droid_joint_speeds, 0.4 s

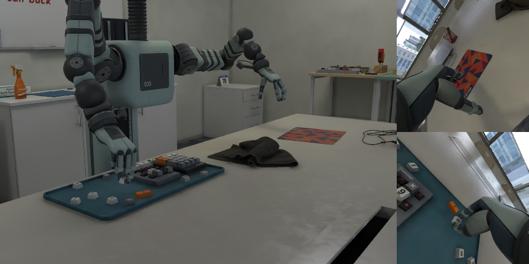R joints 142 29 -34 103 -23 0 -32, 483 -468 44, 0 0 -100, 100 -9 0, 5, tips 13 26 104, 13 50 105, 6 37 56, -8 35 50. L joints 132 98 78 133 83 3 -59, 377 378 128, 1 0 -100, -100 8 -1, 77, tips 12 6 104, 17 -82 106, 4 -85 105, -11 -85 102. Torso joints 591. Base. Camera 1171 -1070 334, -61 77 -20, 78 62 -1

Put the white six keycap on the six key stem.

[-0.04, 0.13, -0.09, -0.25, -0.75, -0.86, -1.12, 1.00, 0.000, 0.000, 0.000, 0.000, 0.000, 0.000, 0.000, 0.000, 0.000, 0.000, 0.000, 0.000, 0.00, 0.00, 0.00, -0.01, -0.01, 0.00, 0.00, 0.05, 0.000, 0.000, 0.000, 0.000, 0.000, 0.000, 0.000, 0.000, 0.000, 0.000, 0.000, 0.000, 0.000, 0.000, 0.000, 0.000]
